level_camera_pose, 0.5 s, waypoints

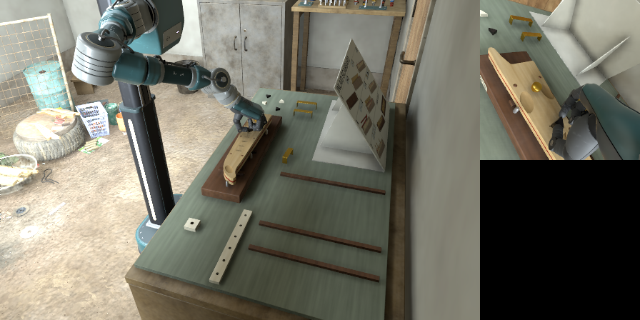R 7 625 1006, -1 100 1, 99 1 15, 5, tips 18 32 106, 19 60 107, 7 43 69, -10 41 61, -21 40 55. Base. Camera 700, -3 59 81, 100 4 0
R502656501499600501599501515005t500500500i500500500m500500500r500500500l500500500 B500500500

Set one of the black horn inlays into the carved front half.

R501658501499600500599501514003t500501500i500497499l501500500
